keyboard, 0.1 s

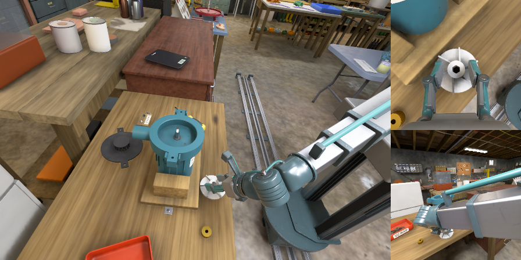R 131 572 349, -42 77 49, 76 0 65, 45. Base. Camera 607, 8 69 72, 99 -11 0

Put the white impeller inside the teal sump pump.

> x40
